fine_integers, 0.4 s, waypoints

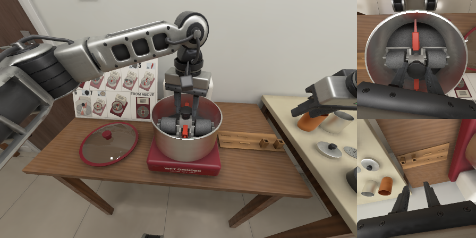R 411 -305 230, 50 -3 -87, 3 100 -2, 34. L 447 5 191, 0 0 -100, 25 97 0, 40. Base. Head 4 42. Camera 123 6 446, 74 5 -67, 7 -100 0
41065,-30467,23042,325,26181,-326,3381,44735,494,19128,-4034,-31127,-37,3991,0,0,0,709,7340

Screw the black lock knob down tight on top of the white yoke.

41067,-30453,23015,325,26181,-328,3381,44834,510,19228,-10147,-29739,94,3045,0,-1,-4,703,7339
